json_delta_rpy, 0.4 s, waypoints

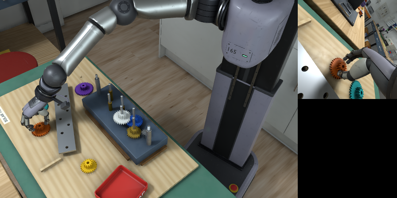R 635 -439 901, 0 -1 -100, 90 -44 0, 33, tips 12 16 104, 21 62 106, 5 62 105, -8 35 49. Base. Camera 928 239 1730, -54 -40 -74, -60 80 1

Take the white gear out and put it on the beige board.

{"arm": {"position": {"x": -78.3, "y": 99.6, "z": 79.5}, "rotation": {"roll": 0.3, "pitch": 0.1, "yaw": 6.6}, "grip": 0.47, "thumb": {"thumb_x": 0.1, "thumb_y": -2.2, "thumb_z": 0.0}, "index": {"index_x": -0.6, "index_y": 2.1, "index_z": -0.1}, "middle": {"middle_x": 0.0, "middle_y": 2.4, "middle_z": 0.0}, "ring": {"ring_x": 0.0, "ring_y": -1.5, "ring_z": 6.5}}, "base": {"forward": -0.1, "left": 0.0, "turn_left": 0.0}}
